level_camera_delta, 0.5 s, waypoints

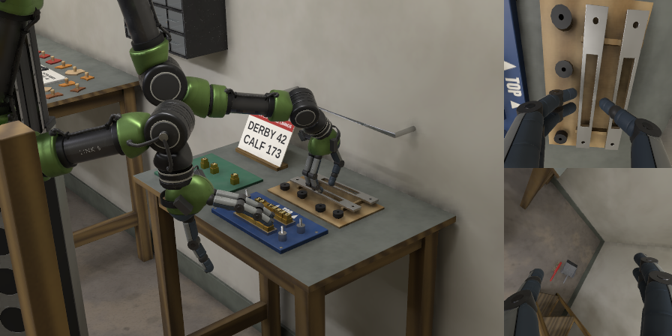R -57 659 1164, 67 74 -8, 74 -67 -8, 126, tips 0 -75 146, 12 74 147, -12 74 147. L 149 848 1778, 0 100 0, 80 0 61, 32, tips 0 25 145, 12 -24 147, -12 -24 146. Base. Camera 888, -2 41 91, 100 4 0

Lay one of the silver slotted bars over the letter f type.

R500500500500500500500i500500500m500500500 L501523500500500500490t500492500i500503500m500501500 B500500500
